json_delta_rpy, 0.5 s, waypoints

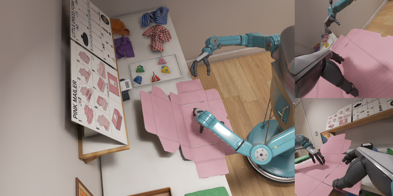R 519 -272 872, 5 85 -52, 96 10 26, 66, tips 15 6 124, 21 87 126, 4 88 125. L 606 21 821, 12 0 -99, 0 100 0, 96, tips 15 9 124, 21 -102 125, 4 -102 125. Base. Camera 821 821 2213, 3 -59 -80, -98 12 -12

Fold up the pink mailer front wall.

{"right": {"position": {"x": -57.8, "y": 56.7, "z": -32.4}, "rotation": {"roll": -5.0, "pitch": -29.4, "yaw": 0.0}, "grip": 0.39, "thumb": {"thumb_x": 0.5, "thumb_y": 14.4, "thumb_z": -1.0}, "index": {"index_x": -0.5, "index_y": -11.5, "index_z": -0.5}, "middle": {"middle_x": 0.0, "middle_y": -8.9, "middle_z": -0.5}}, "left": {"position": {"x": 11.4, "y": 2.3, "z": -43.0}, "rotation": {"roll": 0.0, "pitch": 0.3, "yaw": -0.1}, "thumb": {"thumb_x": 0.2, "thumb_y": 0.2, "thumb_z": -0.2}, "index": {"index_x": -0.1, "index_y": 0.4, "index_z": 0.1}, "middle": {"middle_x": 0.0, "middle_y": -0.2, "middle_z": 0.0}}, "base": {"forward": -0.1, "left": 0.1, "turn_left": 0.0}}
